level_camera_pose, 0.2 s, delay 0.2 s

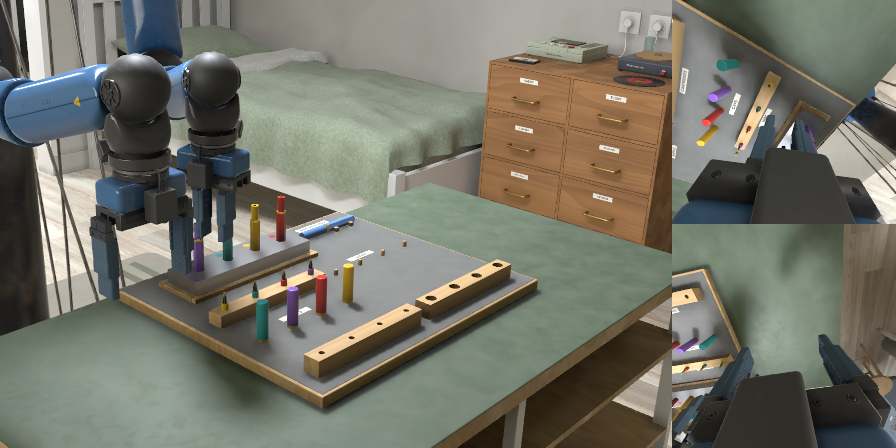R -213 459 1010, 0 100 0, -68 0 -73, 94. L -165 504 1273, 0 100 0, -91 -1 42, 26. Base. Camera 1474, 1 36 93, 100 -3 0
R447615503500600500432500427094 L459626568500600500409499542026 B500500500

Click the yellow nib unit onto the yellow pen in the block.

L462635560500600500409500458026
